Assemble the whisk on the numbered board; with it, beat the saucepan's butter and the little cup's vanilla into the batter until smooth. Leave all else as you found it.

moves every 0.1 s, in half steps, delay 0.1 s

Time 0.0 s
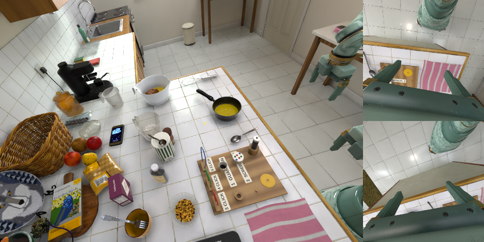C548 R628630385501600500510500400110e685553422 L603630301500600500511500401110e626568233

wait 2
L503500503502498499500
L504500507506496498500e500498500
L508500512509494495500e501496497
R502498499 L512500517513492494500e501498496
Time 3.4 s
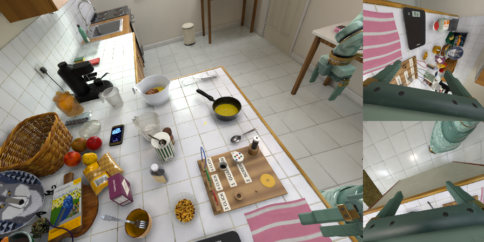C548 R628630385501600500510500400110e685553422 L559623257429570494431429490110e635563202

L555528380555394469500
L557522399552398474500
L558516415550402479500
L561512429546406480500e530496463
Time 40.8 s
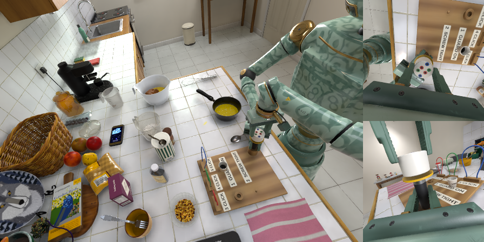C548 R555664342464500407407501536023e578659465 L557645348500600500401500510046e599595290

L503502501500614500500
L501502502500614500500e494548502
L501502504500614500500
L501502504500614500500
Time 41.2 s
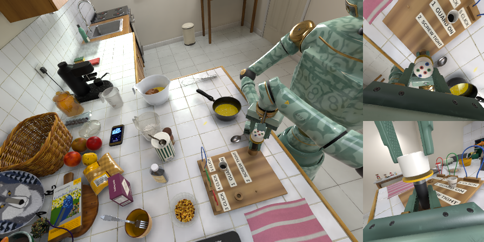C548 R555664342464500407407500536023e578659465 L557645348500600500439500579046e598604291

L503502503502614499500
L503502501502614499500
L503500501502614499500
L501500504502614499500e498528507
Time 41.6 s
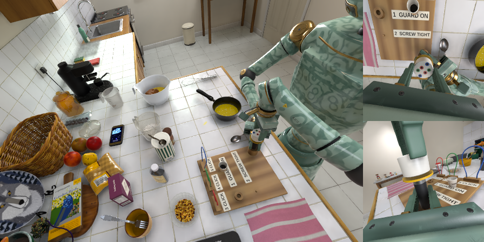C548 R555664342464500407407500536023e578659465 L557645348500600500517500599046e597611292

L501500504500614500500e499512504
L501500504502614499500e500502500
L503500501502614499500e500502500
L503500501502614499500
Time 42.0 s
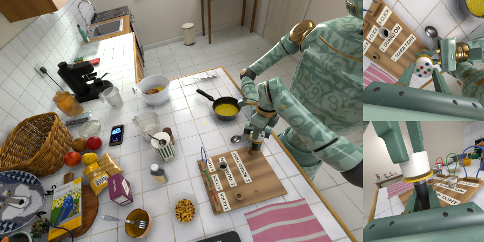C548 R555664342464500407407500536023e578659465 L557645348499600499584501555046e597612293

L503500503502614499500
L503500503502614499500
L501500504501606497500
L501500504501568497500
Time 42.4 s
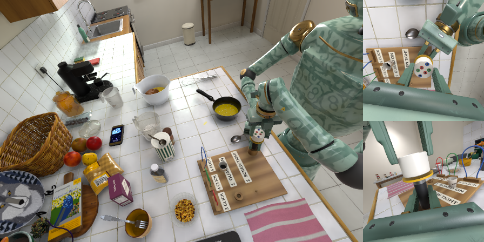C548 R555664342464500407407500536023e578659465 L557646348499600500597500478046e596618295

L501500504502526499500
hold
hold
L500500500500500500500
hold
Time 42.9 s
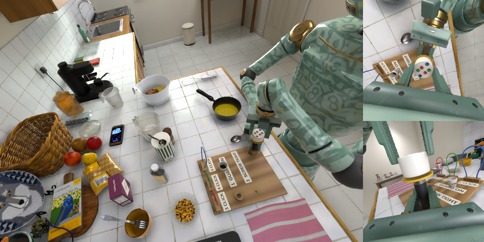C548 R555664342464500407407501536023e578659465 L557646348500600499594500466046e596619295

hold
hold
L500500500500500500500
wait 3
L500500500500500500512
hold
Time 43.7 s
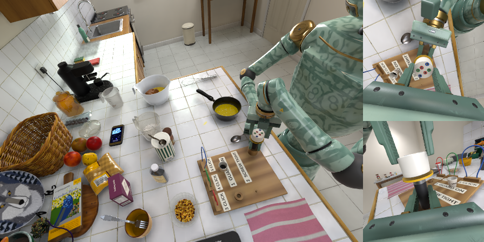C548 R555664342464500407407501536023e578659465 L557646348500600500594500466052e596619295

hold
hold
L503498501500488500500
L503498501500448500500
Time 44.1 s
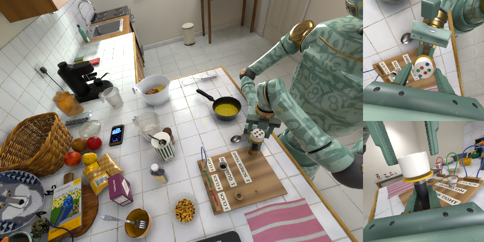C548 R555664342464501407407500536023e578659465 L557646348500600500595500469058e596619295

L503498501501410502500
L503500501501392502500
L501500502502388499500
L500498500502386499500e503466491
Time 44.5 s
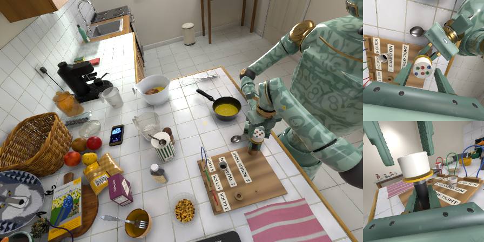C548 R555664342464501407407500536023e578659465 L557646348500600500592500539058e597612292

L500498500500388500500
L500500500500388500500
L500498500501388502500
L502498499501388502500
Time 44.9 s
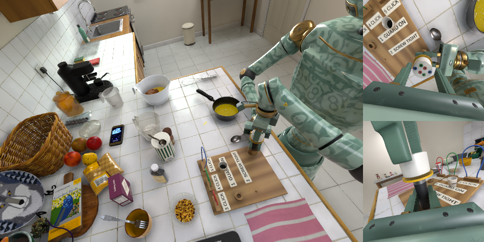C548 R555664342464501407407501536023e578659465 L557646348500600500534500594058e598604291

L502498499500388500500
L500500500500388500500
L500498500500388500500
L500498500500386500500
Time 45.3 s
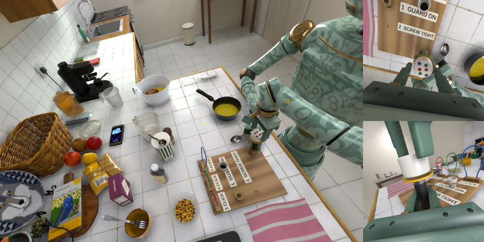C548 R555664342464501407407500536023e578659465 L557646348500600500455500589058e599595290

L499498498500386500500
L500500500501388502500
L502500499501388502500
L502498499500388500500
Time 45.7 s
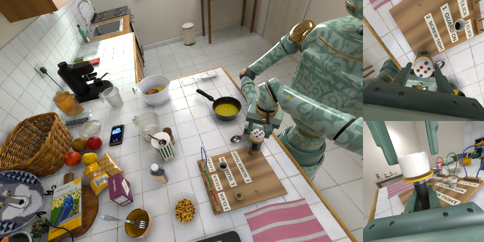C548 R555664342464501407407500536023e578659465 L557646348499600500404499528058e600587291

L500498500502388499500
L500498500503388501500
L500498500501388502500
L500498500500388500500
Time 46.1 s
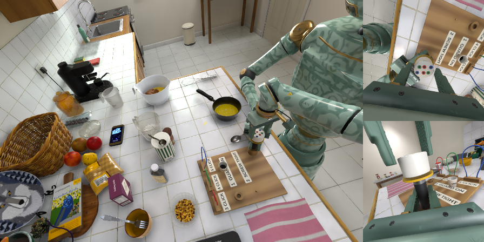C548 R555664342464501407407500536023e578659465 L557646348499600500414499449058e602579293

L500500500500388500500
L501500497500388500500
L502498499500388500500
L500498500501388502500
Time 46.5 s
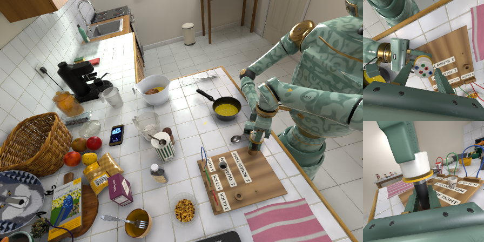C548 R555664342464501407407500536023e578659465 L557646348500600500478500403058e603571297

L500498500501386502500e505474515
L502500499503386501500e504486507
L500500500503388501500e501494504
L500500500500388500500e501496502
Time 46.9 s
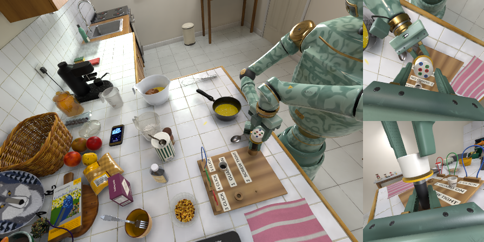C548 R555664342464501407407500536023e578658465 L557646348499600500556501417058e604567299

L500498500500388500500e500500500
L502500499500388500500
L502500499501398502500
L500498500501436502500
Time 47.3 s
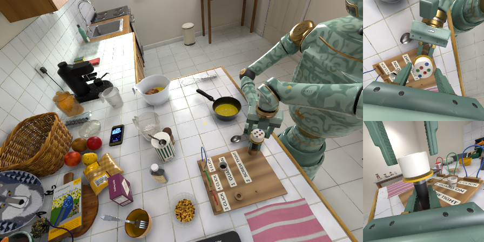C548 R555664342464501407407500536023e578659465 L557646348500600500598500482058e605564302

hold
hold
L500498500500500500460
L501498502500500500460
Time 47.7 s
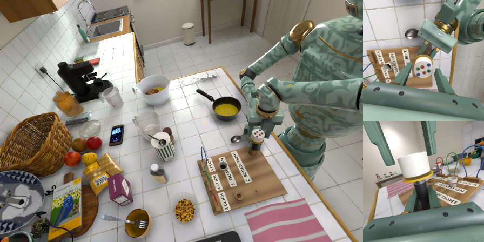C548 R555664342464501407407500536023e578659465 L557646348500600500600500492052e605563302

L500500500500500500460
L500500500500502500490
L500500500500500500490
L501502502500500500490
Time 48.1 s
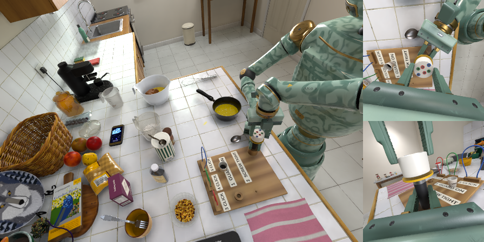C548 R555664342464501407407500536023e578659465 L557646348500600500600500492047e605563302

L503504501500510500500
L503504501500552500500
L502504499500592500500
L500504500499612498500
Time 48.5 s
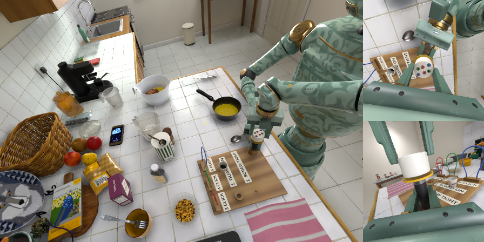C548 R555664342464500407407500536023e578659465 L557646348499600500592501460047e604566300

L500504500499616498500
L501504502499618498500
L503504501499618498500
L503504501499618498500
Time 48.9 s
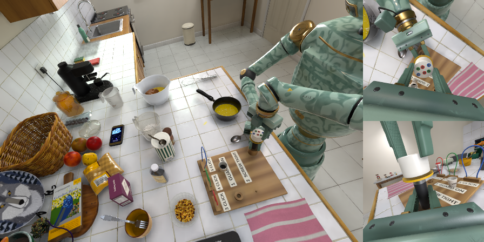C548 R555664342464500407407501536023e578659465 L557646348499600500532500405047e602575295

L502504499499616498500
L502504499499616498500
L503504501499616498500
L503504501499616498500
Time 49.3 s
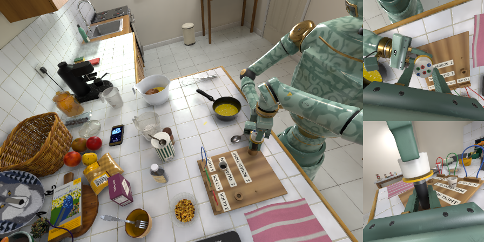C548 R555664342464500407407501536023e578659465 L557646348499600500451500413047e601584292

L503504501500618500500
L503504501500618500500
L501504502500618500500
L501504502499616498500
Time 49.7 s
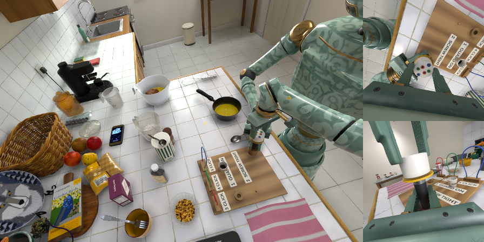C548 R555664342464500407407500536023e578659465 L557646348500600500402500478047e600592290

L501502502500616500500
L503502501500616500500
L503502501500618500500e496550499
L501502502500618500500
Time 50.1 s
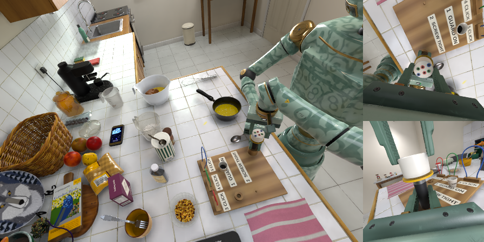C548 R555664342464500407407500536023e578659465 L557646348500600500418500558047e598600290

L501502502500616500500
L501502502502616499500
L501502502502618499500
L503502501502618499500
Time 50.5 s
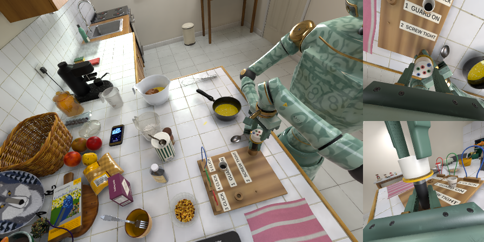C548 R555664342464500407407501536023e578659465 L557646348500600499488501599047e597608292

L503502503502618499500
L501502504502616499500e499524504
L501502504502616499500e502510499
L501502504502616499500e502506499
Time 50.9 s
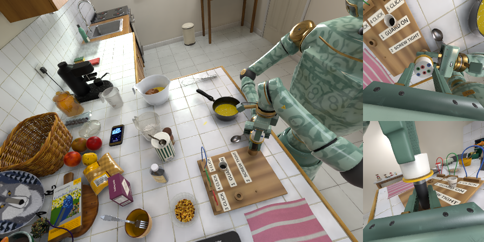C548 R555664342464500407407501536023e578659465 L557646348500600499565501576047e597612293

L501502504502618499500e501512502
L501500504502618499500
L503500503502618499500
L503500503502616499500
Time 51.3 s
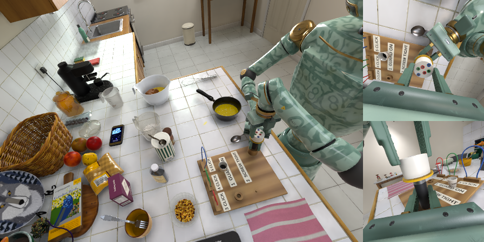C548 R555664342464500407407501536023e579659465 L557646348499600499600501502047e597616294

L503500503502606499500
L503500501501568497500
R503498501500498500500 L502498499500464500500
hold
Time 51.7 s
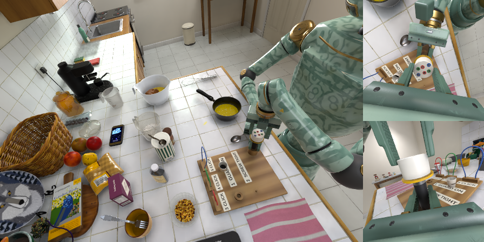C548 R555664342464500407407500536023e578659465 L557646348499600500595501468047e597619295

hold
L500500500
hold
L500500500498496501513
hold
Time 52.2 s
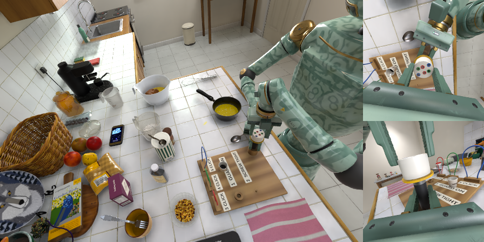C548 R555664342464501407407500536022e578658465 L557646348499600500598501479047e597618294

hold
hold
L503492501
L502480499
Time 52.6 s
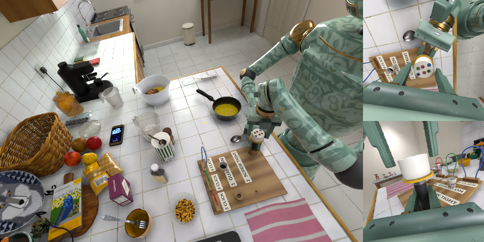C548 R555664342463500407407500537022e578659465 L557646348499600499598501481060e597617294

L499468496501490502500
L493462492501474502500
L486468484501452504503
L478482473504428505500e509478484
